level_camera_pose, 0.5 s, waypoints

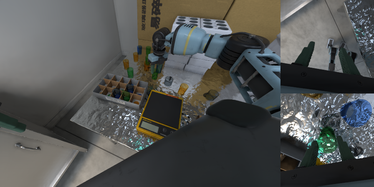R 104 400 511, -1 100 1, 89 1 45, 43. L -355 254 69, -1 100 -1, 89 1 46, 57. Base. Head -26 52. Camera 475, 0 79 62, 100 0 0
R526600378499600501589501545043 L411563267499600499589501546057 B500500500 E500500

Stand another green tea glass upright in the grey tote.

R520580374498600501589501546033 L411563267499600499589501545057
